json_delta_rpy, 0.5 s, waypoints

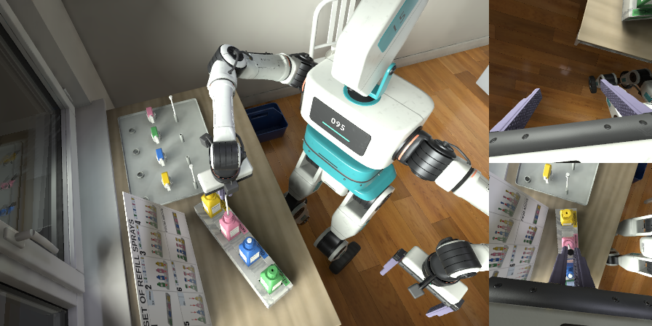R 494 -94 338, -7 -19 -98, -96 27 1, 13. L 300 410 253, 0 0 -100, 0 -100 0, 128. Base. Camera 743 298 1168, -36 -43 -83, -75 66 -2

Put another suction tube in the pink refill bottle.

{"right": {"position": {"x": -0.2, "y": -0.4, "z": -90.2}, "rotation": {"roll": 0.0, "pitch": 0.1, "yaw": 0.0}, "grip": 0.00}, "left": {"position": {"x": 0.2, "y": -0.1, "z": -0.1}}}
